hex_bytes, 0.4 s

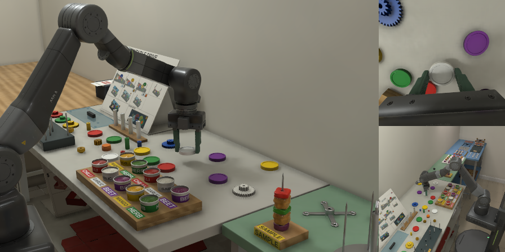R -19 581 1551, 0 100 0, 96 0 -27, 56. Base. Camera 629, -1 31 95, 100 2 0

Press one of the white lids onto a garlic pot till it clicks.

44E83F61E8018008BD95A800800800
